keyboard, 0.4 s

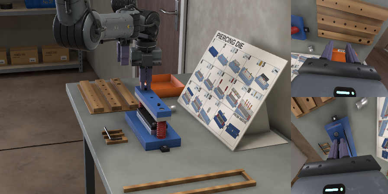R 6 470 1345, 0 100 0, 99 0 13, 8. L -77 450 1567, 0 100 0, -30 0 96, 40. Base. Camera 605, 0 35 94, 100 -1 0

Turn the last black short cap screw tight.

R> e47 z15
